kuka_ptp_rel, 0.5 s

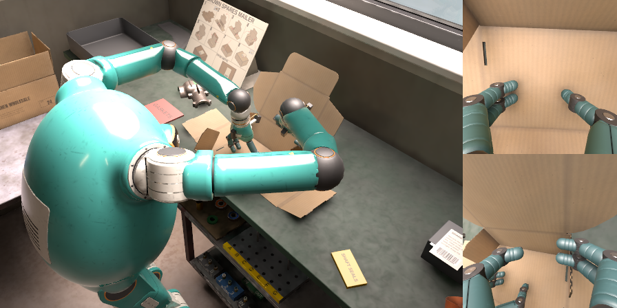R joints 89 58 -77 102 -110 48 -26, 580 -80 111, 45 39 -80, 21 -92 -33, 45, tips 0 -32 130, 12 31 131, -12 30 130. L joints 92 35 -82 96 -105 79 -6, 465 23 18, 13 2 -99, 2 -100 -2, 67, tips 0 42 143, 12 -42 144, -12 -43 144. Torso joints 461. Base. Camera -275 -849 982, 47 60 -64, 79 -62 0

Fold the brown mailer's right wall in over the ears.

R: PTP_REL {A1 -5.32, A2 3.86, A3 0.82, A4 13.96, A5 -18.34, A6 1.72, A7 13.93}
R: GRIP(45.7)
L: GRIP(68.6)
L: SET_thumb({thumb_x 0.0, thumb_y -1.9, thumb_z -0.7})
